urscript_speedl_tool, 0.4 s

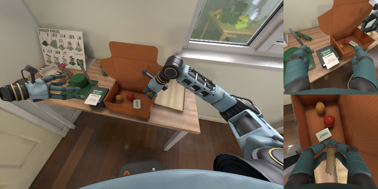R 36 429 357, -37 91 21, 42 -3 91, 0, tips 19 -8 131, 19 5 131, -19 20 131, -19 -18 131. L -329 330 313, 55 50 67, 77 0 -64, 112, tips 19 66 131, 19 -66 131, -19 -66 131, -19 66 131. Base. Camera 566, 0 78 62, 100 0 0

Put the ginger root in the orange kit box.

speedl(in_tool([-0.017, -0.057, 0.196, 0.14, -0.21, -0.20]), a=5) # right
rq_move(255) # right
set_thumb([0.000, 0.000, 0.000]) # right
set_index([0.000, 0.000, 0.000]) # right
set_middle([0.000, 0.000, 0.000]) # right
set_ring([0.000, 0.000, 0.000]) # right
speedl(in_tool([-0.001, -0.001, -0.001, 0.00, 0.00, 0.00]), a=5) # left
rq_move(0) # left
set_thumb([0.000, 0.000, 0.000]) # left
set_index([0.000, 0.000, 0.000]) # left
set_middle([0.000, 0.000, 0.000]) # left
set_ring([0.000, 0.000, 0.000]) # left
set_base([0.000, 0.000, 0.000])
